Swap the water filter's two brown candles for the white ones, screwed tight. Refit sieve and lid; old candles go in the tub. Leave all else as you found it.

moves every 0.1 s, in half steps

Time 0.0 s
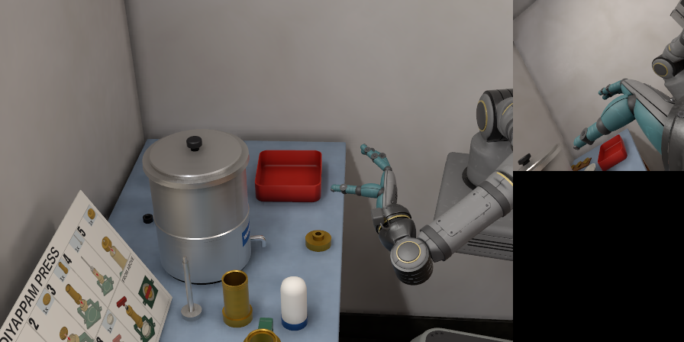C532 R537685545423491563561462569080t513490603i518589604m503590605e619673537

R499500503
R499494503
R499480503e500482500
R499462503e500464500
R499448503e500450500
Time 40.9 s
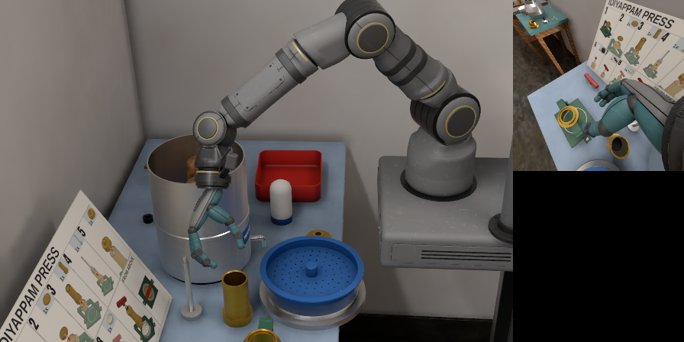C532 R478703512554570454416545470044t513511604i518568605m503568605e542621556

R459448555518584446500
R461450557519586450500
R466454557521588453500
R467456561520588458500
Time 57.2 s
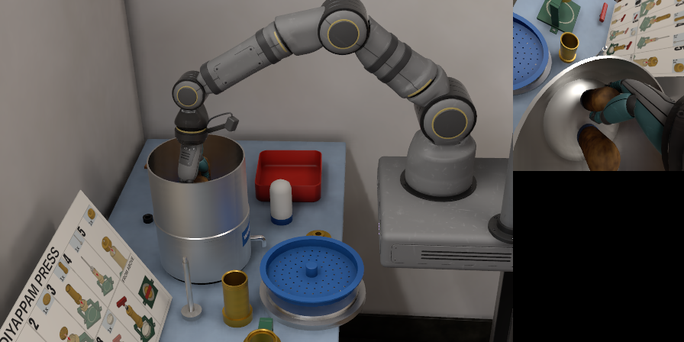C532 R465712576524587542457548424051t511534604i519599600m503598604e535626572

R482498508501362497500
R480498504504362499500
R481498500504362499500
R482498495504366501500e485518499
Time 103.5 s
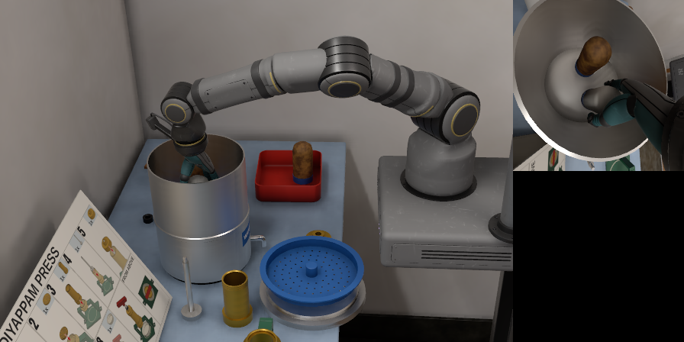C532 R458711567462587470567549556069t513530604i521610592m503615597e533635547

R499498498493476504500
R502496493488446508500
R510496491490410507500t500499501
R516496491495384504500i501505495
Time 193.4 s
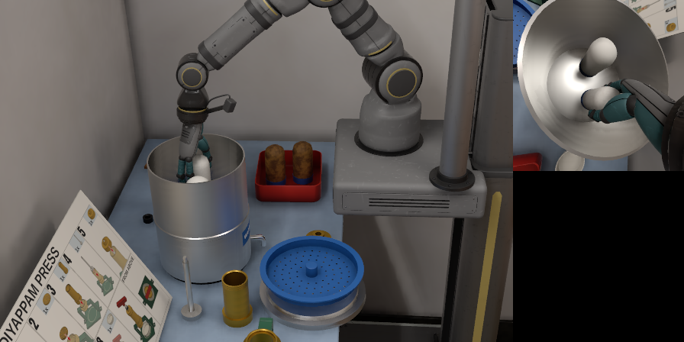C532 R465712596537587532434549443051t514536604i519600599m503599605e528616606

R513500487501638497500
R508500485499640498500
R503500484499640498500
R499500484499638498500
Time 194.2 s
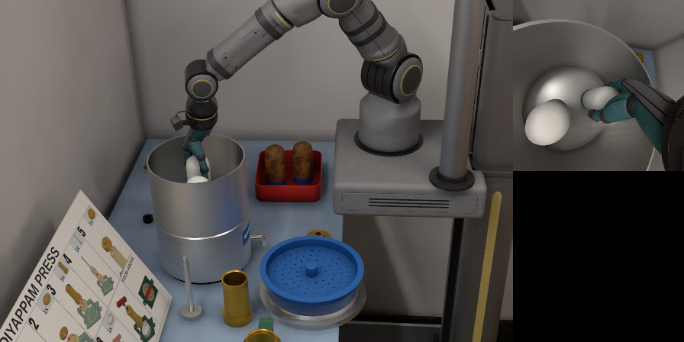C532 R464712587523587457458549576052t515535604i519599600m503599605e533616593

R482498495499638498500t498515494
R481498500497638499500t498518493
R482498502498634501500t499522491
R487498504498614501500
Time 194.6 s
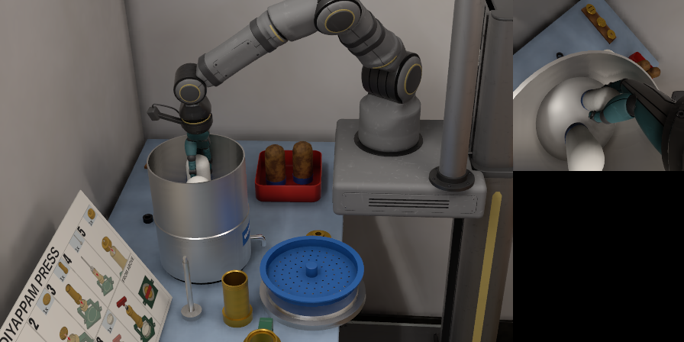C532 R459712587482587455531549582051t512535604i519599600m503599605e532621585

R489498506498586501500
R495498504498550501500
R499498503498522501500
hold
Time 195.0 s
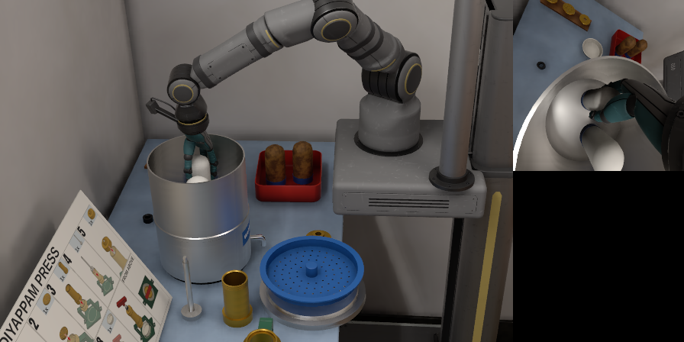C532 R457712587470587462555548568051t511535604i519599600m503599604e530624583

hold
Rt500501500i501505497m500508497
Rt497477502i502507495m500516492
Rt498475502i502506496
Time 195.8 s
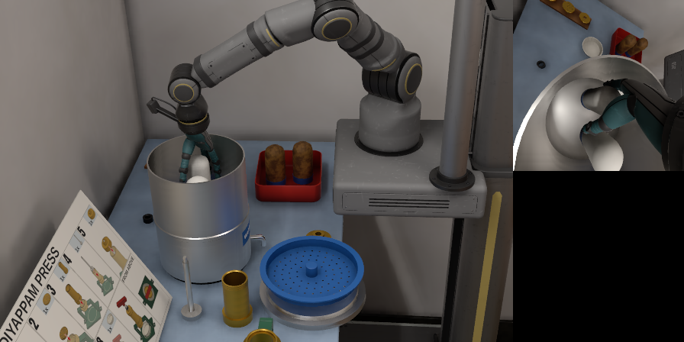C532 R458712587469587461554550568080t509513606i521609593m503616597e530623583

Rt503514499i499503497m501498501
Rt502510499
Rt501502500i500502498
Rt500499500
Rt500498500
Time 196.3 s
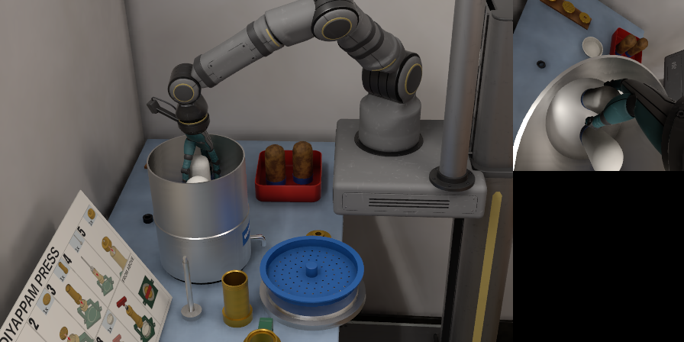C532 R458712587469587461554550568076t511523606i521609593m504615597e530623583

Rt500497500
R501498502500496500500t500499500
R499498498495476504500t500501500
R502498493489448506500
R508498493491412505500
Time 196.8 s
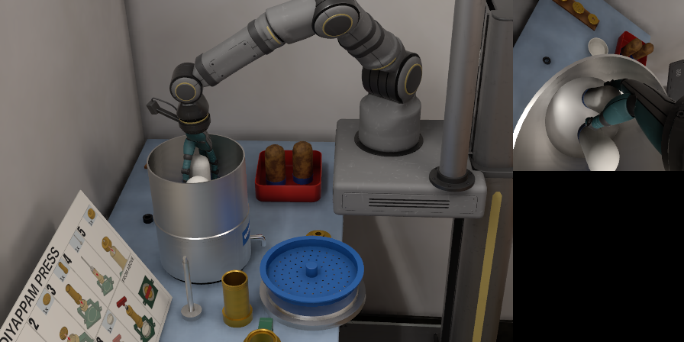C532 R458712586474585455543552573077t511522606i521609593m504615597e531622585

R518498496494384502500i501505495
R523498499498368501500t500499500
R525500505500362500500i501505495
R522500510500362500500i500505495
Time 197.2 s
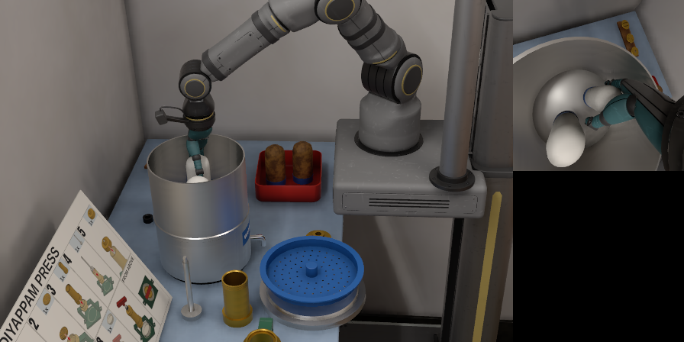C532 R463711585515584448478554581078t511522606i521612591m504615597e532617591

R519500515500362500500i500505495
R517498520500362500500
R514498523500362500500i500501499e495494529
R508498525499362498500i500499501e490498526
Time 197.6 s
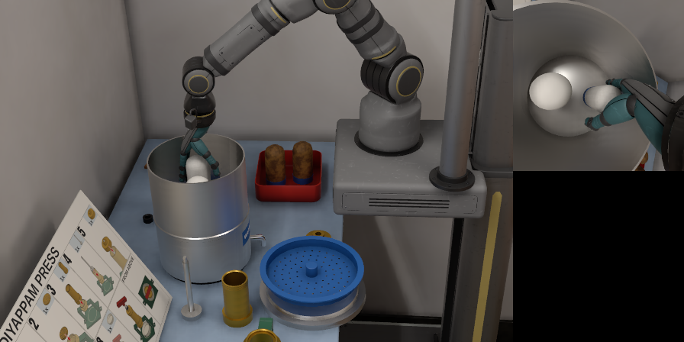C532 R468711589550584479423554534080t511522606i521614589m504615597e531615598

R502500527499362498500t500499500e486502528
R496500527498362501500e484504528
R492500526498362501500
R488498523500362500500t500499500i500499500
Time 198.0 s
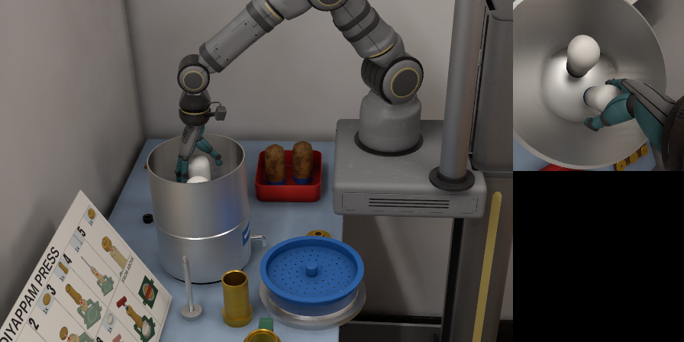C532 R467711595548584525425554461080t511521606i521613590m504615597e529616603

R483500520500360500500i500500499
R480500515500360500500i500501499
R476500512500362500500i501505495
R477500505500362500500
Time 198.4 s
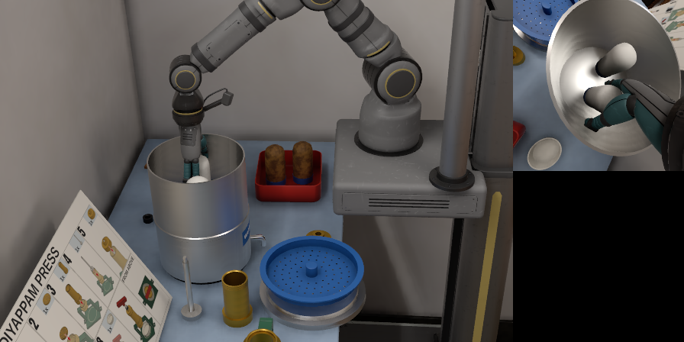C532 R462711599511584553484554418080t511520606i521612591m504615597e525618607

R477500501500362500500i501505495
R477500495500362500500t500501500i501505495
R478498490498366501500t499500500i500504496
R485500486494386496500i500499500
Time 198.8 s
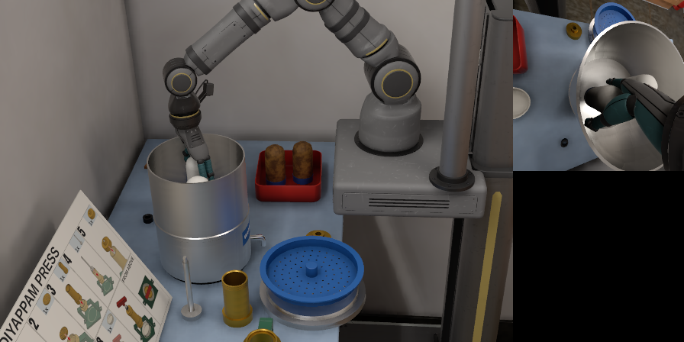C532 R457711598466584542554554435080t511521606i521616587m504615597e522620610

R493500485493414490500i499497503
R499500490495452491500t500499500
R501500496497480497500i500499501
Ri500499501
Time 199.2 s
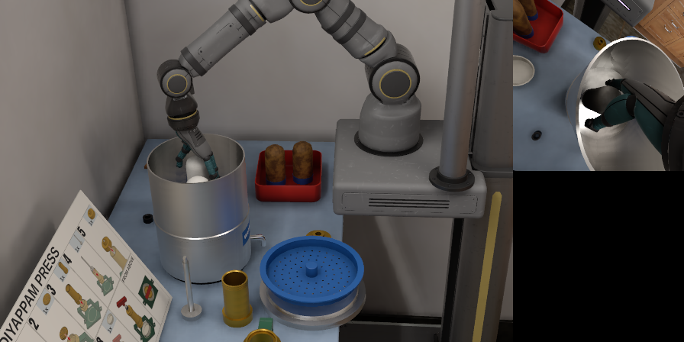C532 R455712595456587523577549460080t511520606i521613590m504615597e520621612

hold
hold
Rt503488500i499496503m500493503
Rt501488500i498490508m500485508
Rt500497500i498491506m500484507
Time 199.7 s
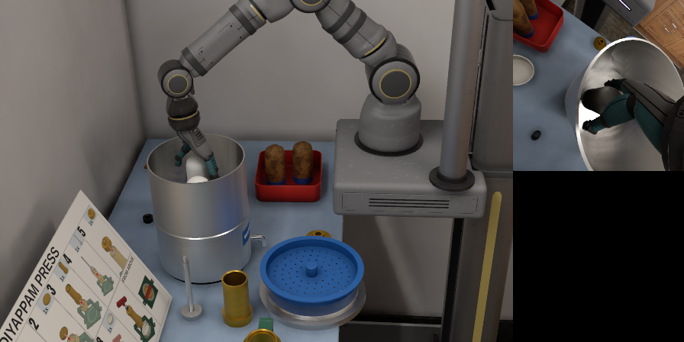C532 R456712595456587523577550460080t512512606i520608594m504609600e520621612

Rt500518499i499493504m500486505
Rt501523499i499494504m500491502
Rt501520498i499494504m500488503
Rt501513498i499494504m500485504
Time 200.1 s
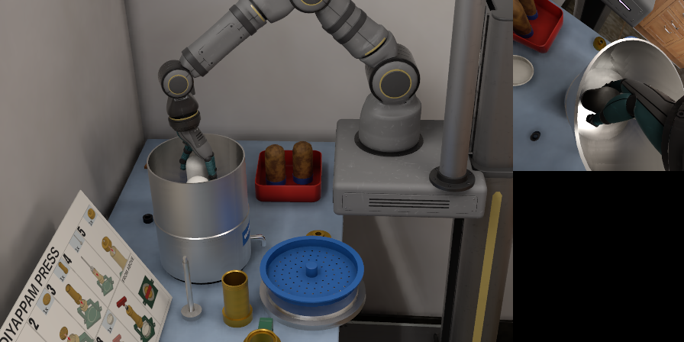C532 R456712595456587523577549460057t512530606i518600599m504600604e520621612

R497498503500500500500t501510498i499492504m499484504
Rt502511497i499491504m500483503
Rt502513496i499490504
Rt502515495m501484503
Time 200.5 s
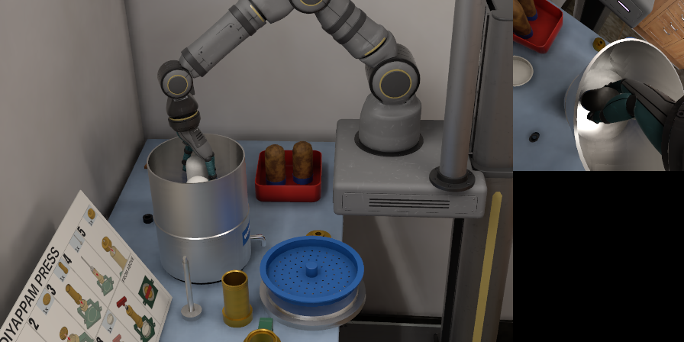C532 R456712594457587523578548460053t514532605i518598600m503598605e520621612

Rt502517494i500491504
Rt501520493
R497498503501504502500t501521492
R498498507501524502500
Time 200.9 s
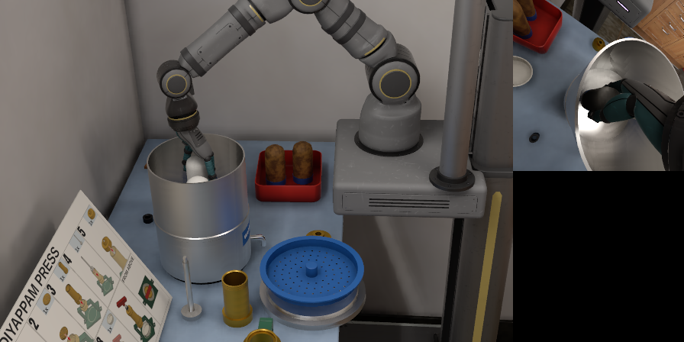C532 R456712595458588523577548458051t514534605i518599600m503598605e520622612

R501498510501550502500
R506498513503586503500t501510496e513490487
R511498513503614503500t500510496e516486484
R514498512503630501500e518484486
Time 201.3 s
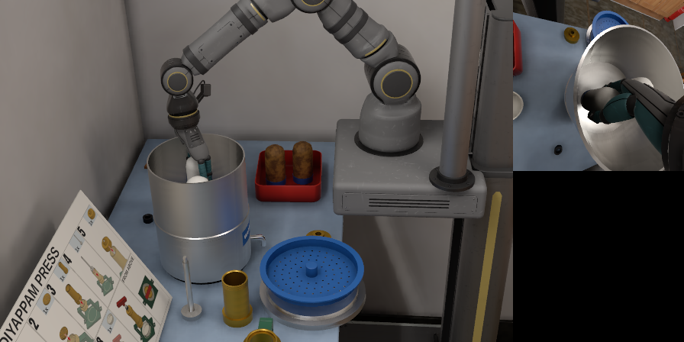C532 R458712597477587543543549424052t513533605i518598600m503598605e521620611

R514498512501634502500t500514495e521484487
R518498509503634501500t501518493
R518498505503636501500t501519493
R517498501502636499500
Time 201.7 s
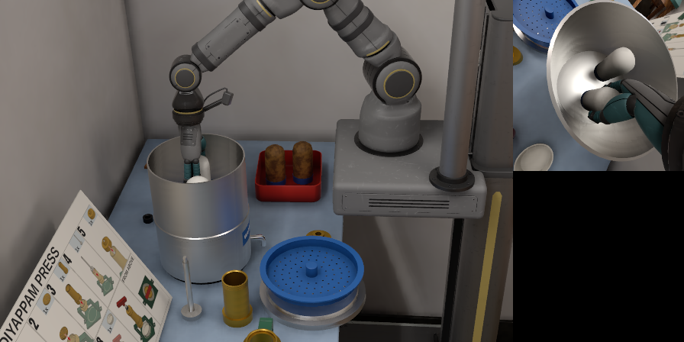C532 R463712597517588545470548418051t513534604i519598600m503598605e525618608

R518498496502636499500
R515498493504636499500
R513498489504636499500
R511498488501634497500
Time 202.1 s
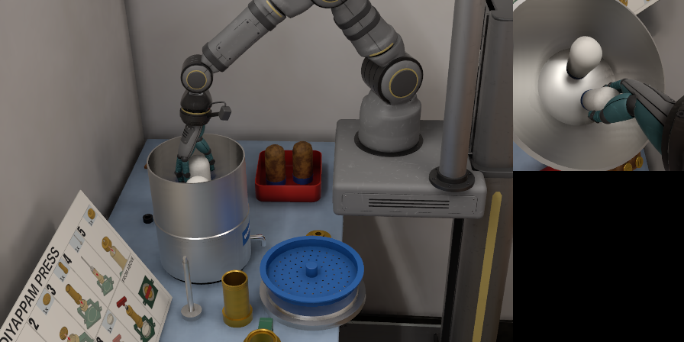C532 R466712594546587517418548470051t513534604i519598600m503598604e530615604

R506498486501634497500
R501498485501636497500
R500498485501636497500
R495498485499636498500e508510453
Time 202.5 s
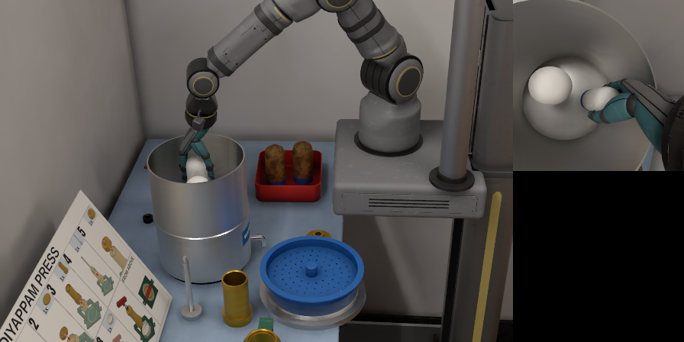C532 R466712589542587476423548542051t513534605i519599600m503598604e533615598

R492498488499636498500t499518493e503514451
R488498489499636498500e499518452
R485498492497632499500t498519492e495522458
R488498495497612499500t498519492
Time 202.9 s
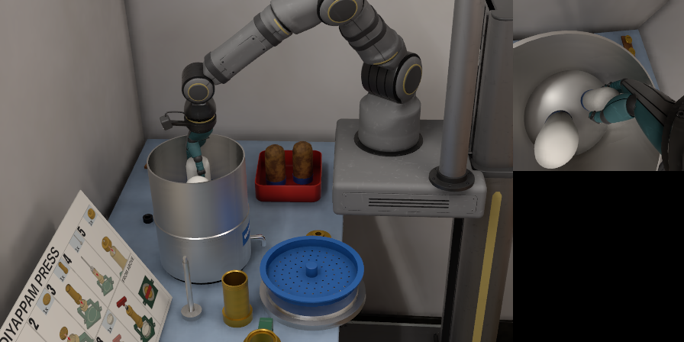C532 R462712586510588453481548585051t510534604i520598600m504599604e533618589

R491498499497586499500
R496498499497550499500
R500498500497524499500
hold
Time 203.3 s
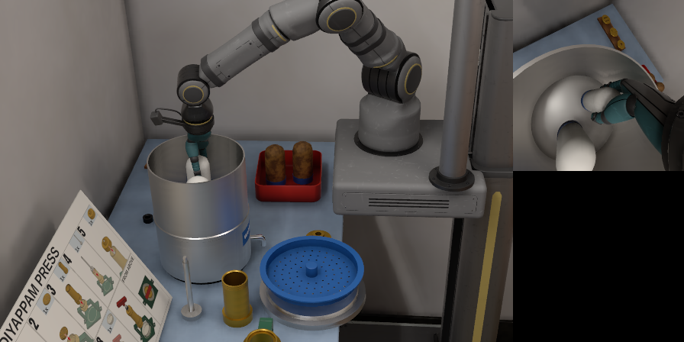C532 R460712586496588452506548588051t507535604i521598600m505599604e532620585

hold
hold
R501498502496514499500
R500498500496528499500
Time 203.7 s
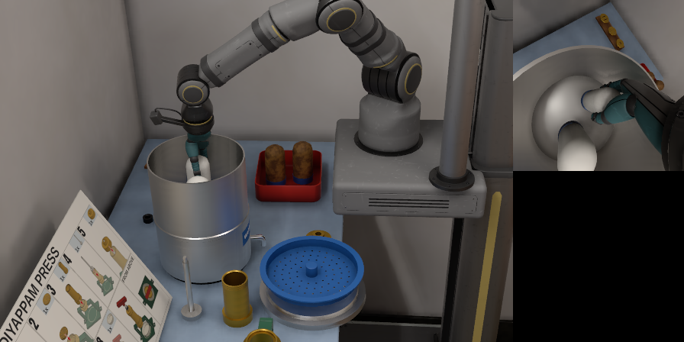C532 R460712586494588452510548587051t507535604i521598601m505599604e532620585

R498498501496536499500
R498498501496536499500
R498498501496526499500
hold
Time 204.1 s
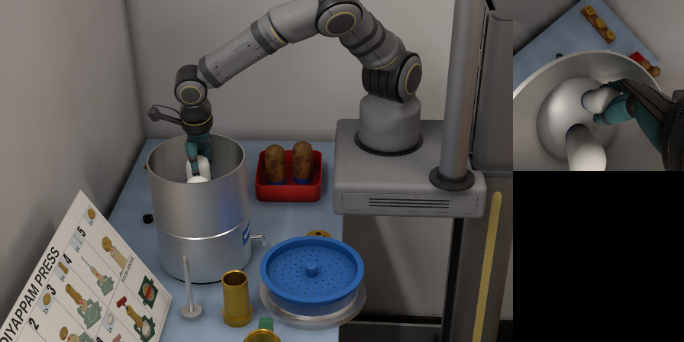C532 R459712587485588454524548584049t503536603i523597601m505599604e532621584

hold
hold
Rt509480504i502508495m500512495
Rt509475504i502506496m501515492
Rt508473503i503506496m501515492
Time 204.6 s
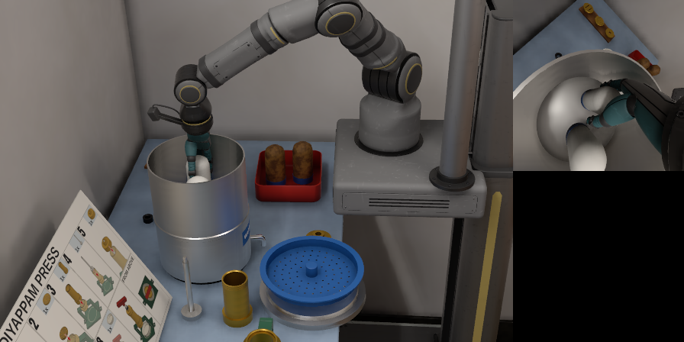C532 R459712586485587454526549583073t511520606i524602598m506610599e532622584

R501498502497502499500t502486500i502508494m500511493
Rt500505499i499510493m499505498
Rt500514499i497508495m498501501
Rt500515499i496504497
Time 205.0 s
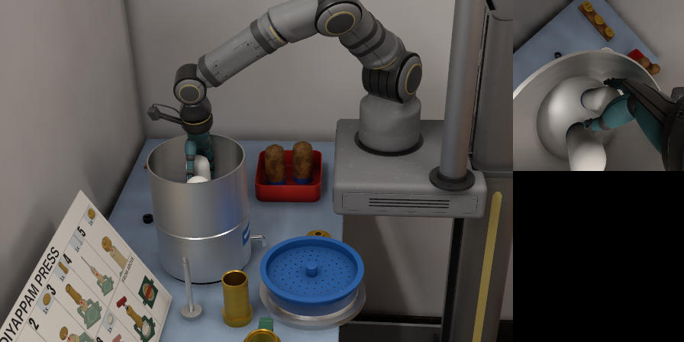C532 R460712586485587453526549583080t512520606i523611591m505616596e532621584

Rt501510499m499498502
Rt501506499i498500500m499499501
Rt501502499
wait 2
Rt500501500
R500500500498498501500
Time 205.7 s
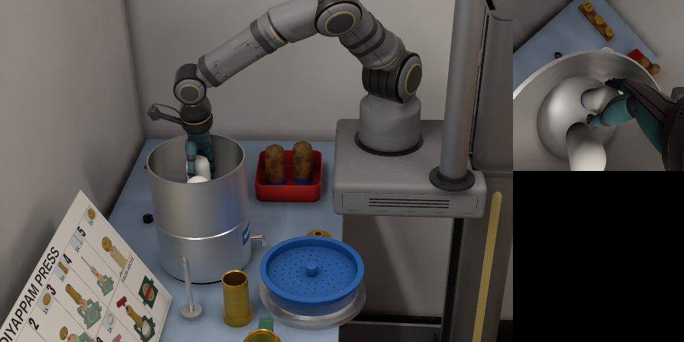C532 R460712586485587453526549583073t513528604i521612591m504615598e532621584

R499500498494488502500
R501498496489478504500
R503498495490470501500
R504498499494468500500
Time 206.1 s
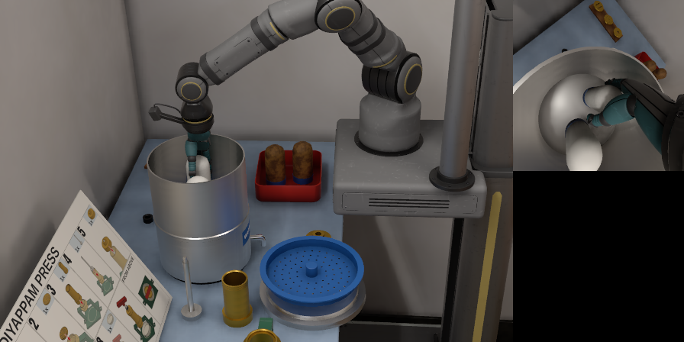C532 R460712585490584447516554583072t513528605i521612591m504615598e532620586

R505500503502468499500t500501500
R506500504506470500500
R506500504504480501500
R503500503502490499500
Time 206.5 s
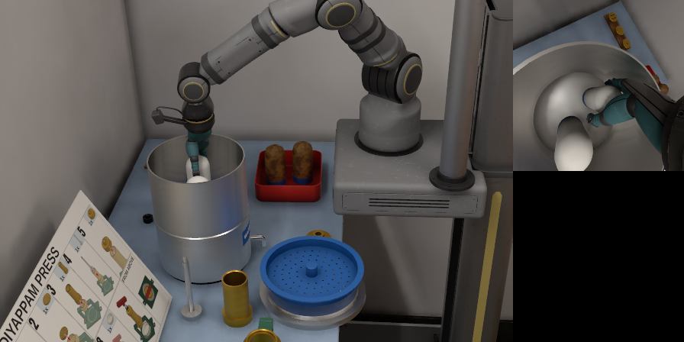C532 R461712585500585448500552585071t513529605i521612591m504615598e532619587

R501500502
hold
hold
Rt501489500i498492506m500490505
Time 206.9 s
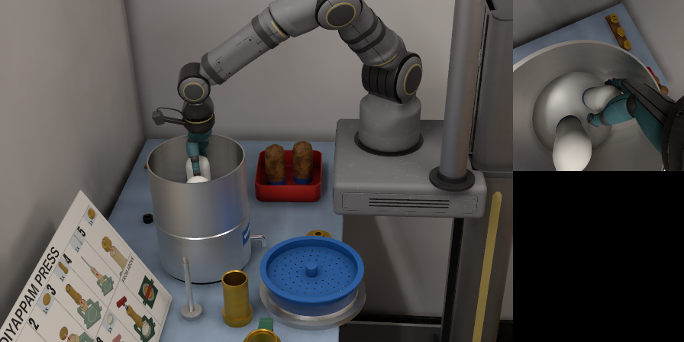C532 R461712585501585448500552585071t513529605i521611591m504615598e532619587

Rt500494500i498493505m500485507
Rt501512497i498493505m500486507
Rt502522495i499494504m500489504
Rt502521495i499494504m500487504
